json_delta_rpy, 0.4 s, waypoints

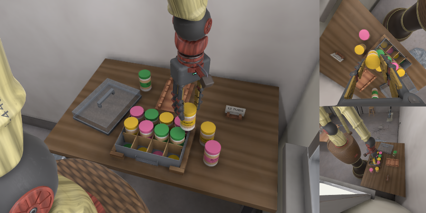R 504 54 191, 1 0 -100, -91 41 -1, 47. Base. Camera 46 -237 766, 52 45 -72, 63 -78 -4

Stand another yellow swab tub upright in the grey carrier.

{"arm": {"position": {"x": -79.9, "y": -3.3, "z": -12.3}, "rotation": {"roll": 0.0, "pitch": 0.5, "yaw": 0.0}, "grip": 0.34}, "base": {"forward": 0.2, "left": 0.1, "turn_left": 0.0}}
